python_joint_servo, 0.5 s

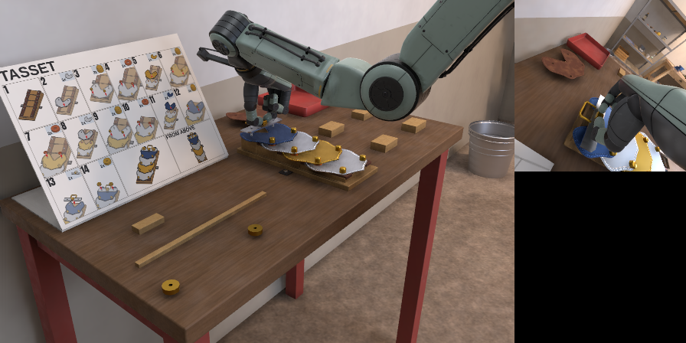R joints -17 28 79 -39 -108 87, 652 48 861, 0 0 -100, 14 -99 0, 4, tips 22 38 128, 24 68 131, 8 54 76, -13 51 68. Torso joints 660. Base. Camera -190 783 1277, 69 -58 -43, -65 -76 -1
arm.servo_j([-0.302, 0.481, 1.373, -0.676, -1.890, 1.522])
arm.gripper.move(0.004)
arm.move_thumb(0.022, 0.038, 0.128)
arm.move_index(0.024, 0.068, 0.131)
arm.move_middle(0.008, 0.054, 0.076)
arm.move_ring(-0.013, 0.051, 0.068)
torso.move(0.660)
base.move(0.000, 0.000, 0.000)

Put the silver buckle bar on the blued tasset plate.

arm.servo_j([-0.302, 0.479, 1.365, -0.674, -1.881, 1.529])
arm.gripper.move(0.000)
arm.move_thumb(0.023, 0.049, 0.124)
arm.move_index(0.027, 0.057, 0.125)
